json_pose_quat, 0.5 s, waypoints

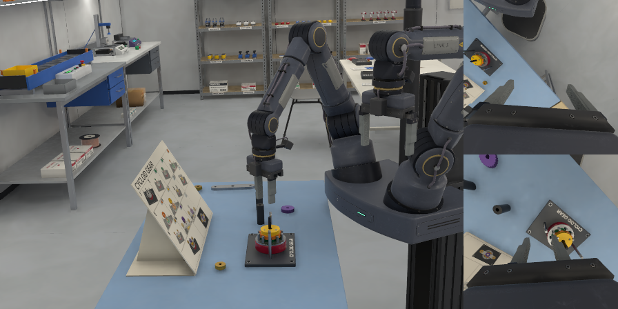R 431 -59 139, 0 0 -100, -26 96 0, 44. L 311 351 382, 0 0 -100, -31 95 0, 110. Base. Camera 1111 1427 775, -35 -89 -29, -92 38 -5
{"right": {"position": [0.431, -0.059, 0.139], "rotation": [0.001, -0.133, 0.991, 0.001], "gripper": 0.044}, "left": {"position": [0.311, 0.351, 0.382], "rotation": [0.001, -0.157, 0.988, 0.001], "gripper": 0.110}, "base": [0.000, 0.000, 0.000]}

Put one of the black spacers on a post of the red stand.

{"right": {"position": [0.396, -0.179, 0.096], "rotation": [0.001, -0.168, 0.986, 0.004]}, "left": {"position": [0.311, 0.350, 0.382]}}
